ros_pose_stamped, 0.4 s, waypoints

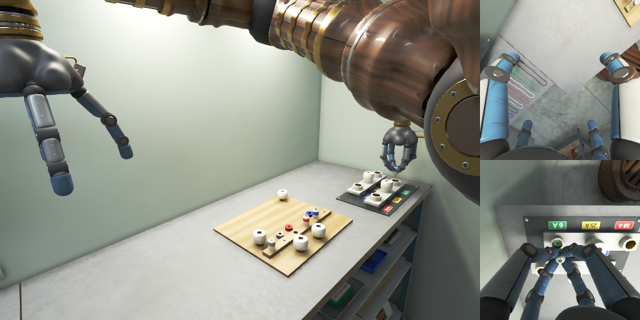R 448 -699 112, -1 0 -100, 70 71 0, 15, tips 0 -17 178, 18 -1 178, 0 18 178, -17 0 178. L 578 453 391, 0 0 -100, 0 -100 0, 195, tips 0 110 179, 110 0 179, 0 -110 179, -110 0 179. Base. Camera 95 468 501, 74 -61 -30, -65 -76 -5
right_pose: {position: {x: 0.4483, y: -0.6992, z: 0.1120}, orientation: {x: -0.378, y: -0.926, z: 0.000, w: 0.004}}
right_gripper: {position: 0.0154}
right_thumb: {thumb_x: 0.0000, thumb_y: -0.0174, thumb_z: 0.1777}
right_index: {index_x: 0.0177, index_y: -0.0005, index_z: 0.1782}
right_middle: {middle_x: 0.0004, middle_y: 0.0176, middle_z: 0.1778}
right_ring: {ring_x: -0.0172, ring_y: -0.0001, ring_z: 0.1778}
left_pose: {position: {x: 0.5778, y: 0.4526, z: 0.3913}, orientation: {x: -1.000, y: 0.000, z: 0.001, w: 0.001}}
left_gripper: {position: 0.1954}
left_thumb: {thumb_x: 0.0000, thumb_y: 0.1098, thumb_z: 0.1788}
left_index: {index_x: 0.1098, index_y: 0.0000, index_z: 0.1788}
left_middle: {middle_x: 0.0000, middle_y: -0.1097, middle_z: 0.1788}
left_ring: {ring_x: -0.1097, ring_y: 0.0000, ring_z: 0.1789}
base: {forward: 0.0000, left: 0.0000, turn_left: 0.000}

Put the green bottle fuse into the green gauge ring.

right_pose: {position: {x: 0.4469, y: -0.7062, z: 0.1059}, orientation: {x: -0.379, y: -0.926, z: 0.003, w: 0.003}}
right_gripper: {position: 0.0008}
right_thumb: {thumb_x: 0.0000, thumb_y: -0.0074, thumb_z: 0.1721}
right_index: {index_x: 0.0010, index_y: -0.0002, index_z: 0.1684}
right_middle: {middle_x: 0.0003, middle_y: 0.0022, middle_z: 0.1687}
right_ring: {ring_x: -0.0016, ring_y: -0.0001, ring_z: 0.1682}
left_pose: {position: {x: 0.5777, y: 0.4526, z: 0.3914}, orientation: {x: -1.000, y: 0.000, z: 0.001, w: 0.000}}
base: {forward: 0.0001, left: 0.0000, turn_left: 0.000}
